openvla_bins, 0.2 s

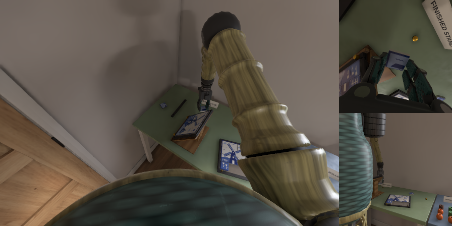R 253 -42 1054, 2 80 60, 100 -7 7, 49. Camera 883, 0 -64 -77

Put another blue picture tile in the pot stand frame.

162 147 112 128 91 82 99
